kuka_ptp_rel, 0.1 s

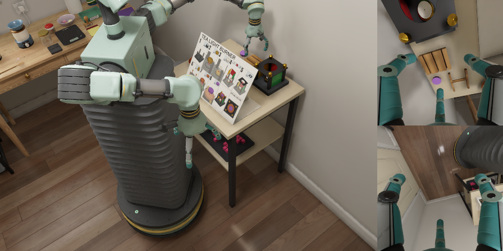R joints -17 137 15 116 -72 77 99, 389 -346 392, 0 0 -100, 0 100 0, 142, tips 0 -82 147, 71 41 147, -71 41 147. L joints 99 61 -120 75 -103 82 -134, 509 504 160, 0 0 -100, -51 -86 0, 105, tips 0 61 146, 53 -30 147, -52 -30 147. Torso joints 450. Base. Camera 599 -975 1235, -22 63 -75, 97 22 -10

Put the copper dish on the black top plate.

L: PTP_REL {A1 0.29, A2 3.66, A3 -0.30, A4 2.45, A5 -1.28, A6 -0.34, A7 2.06}
